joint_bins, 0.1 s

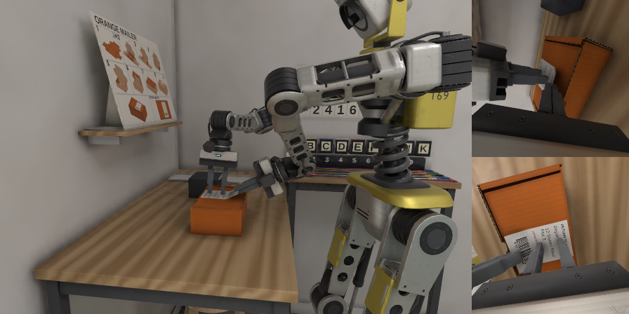R joints 55 32 -68 96 60 -88 -20, 460 -114 90, 9 9 -99, 97 -23 7, 28. L joints 82 -16 -135 101 -164 91 -135, 394 -101 91, 88 -19 -44, -43 9 -90, 0. Torso joints 469. Base. Camera 505 743 349, -12 -98 -18, -99 12 1

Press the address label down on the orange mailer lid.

127 128 128 127 127 129 127 65 128 128 128 128 128 128 128 35 128 128 128 128
